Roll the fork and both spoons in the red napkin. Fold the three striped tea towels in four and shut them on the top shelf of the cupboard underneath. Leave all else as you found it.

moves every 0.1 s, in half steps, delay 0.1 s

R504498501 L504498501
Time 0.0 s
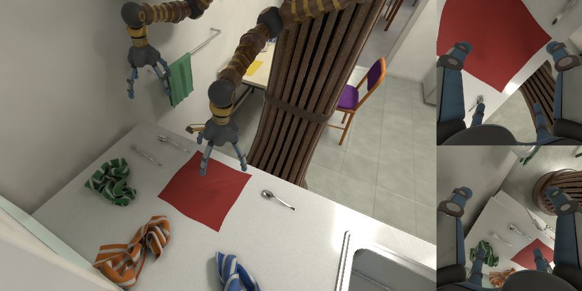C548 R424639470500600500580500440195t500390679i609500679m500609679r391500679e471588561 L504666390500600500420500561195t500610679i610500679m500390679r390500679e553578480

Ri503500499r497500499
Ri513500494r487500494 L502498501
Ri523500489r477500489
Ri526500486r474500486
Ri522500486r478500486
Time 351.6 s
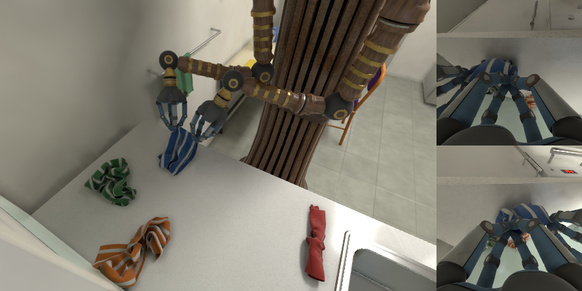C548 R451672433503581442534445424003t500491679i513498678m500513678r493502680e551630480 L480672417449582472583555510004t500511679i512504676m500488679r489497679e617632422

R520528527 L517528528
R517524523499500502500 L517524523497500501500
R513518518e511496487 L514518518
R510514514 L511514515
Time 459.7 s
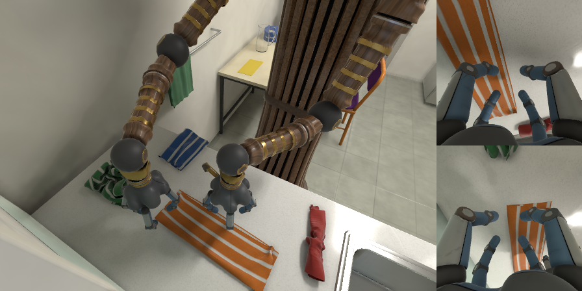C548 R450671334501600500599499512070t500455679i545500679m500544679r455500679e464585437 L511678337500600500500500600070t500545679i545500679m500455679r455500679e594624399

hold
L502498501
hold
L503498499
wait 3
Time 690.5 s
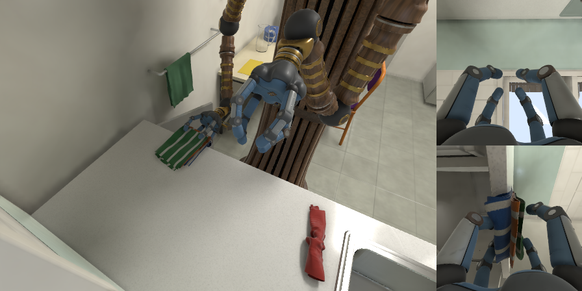C548 R473695440444507417439430536070t500470679i560500684m500560684r471500679e515609562 L520584333458550424579561496048t500534679i534500679m500466679r467500679e609630412

R500492500508502495500i482500496m500482496
R501488498512500492500i484500496m500483496
R500486496515498489500i489500497
R500484494517498489500e522480528
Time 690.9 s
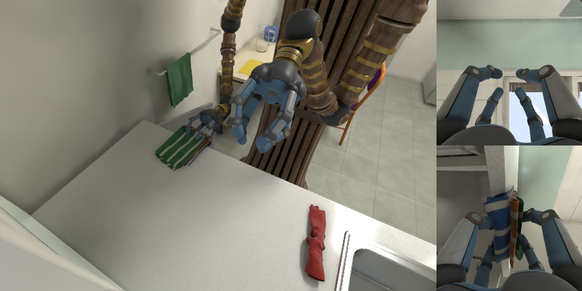C548 R473694440444514418436430532051t500470679i541500680m500541680r471500679e517607566 L520584333458550424579561496048t500534679i534500679m500466679r467500679e609630412

R500484496517500489500e531482525
R500486496515500489500e538488519
R500486496512500492500e540494513
R500488496508500495500e536498507
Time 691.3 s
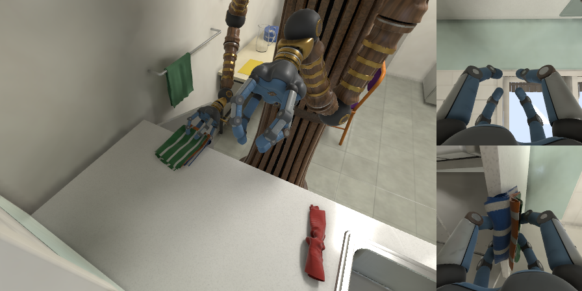C548 R472692439446529421430432523045t500470679i535500679m500535679r471500679e523603571 L520584333458550424579561496048t500534679i534500679m500466679r467500679e609630412

R500492496506500496500e526500504
Re513500501
hold
hold
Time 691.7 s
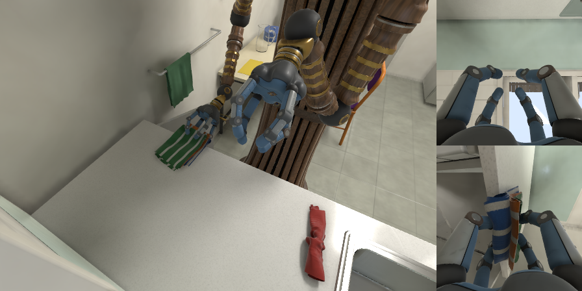C548 R472691438447535422428434520046t500470679i535500679m500535679r471500679e530603572 L520584333458550424579561496048t500534679i534500679m500466679r467500679e609630412

hold
Rt500505500i496500500m500495500r505500500
hold
Rt500505500i496500500r506500500
Rt500506499i495500500m500495500r506500499
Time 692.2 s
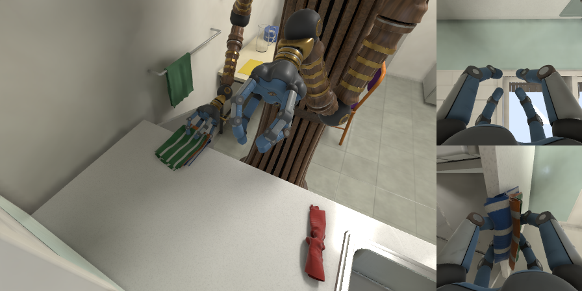C548 R472691439448535422428434519040t500472679i532500679m500531679r474500679e529603572 L520584333458550424579561496048t500534679i534500679m500466679r467500679e609630412

Rt500506499m500495500r506500499
Rt500507499i495500500m500495500r506500500
Rt500505500i495500500m500494500r505500500
Rt500504500i495500500m499494500r506500500
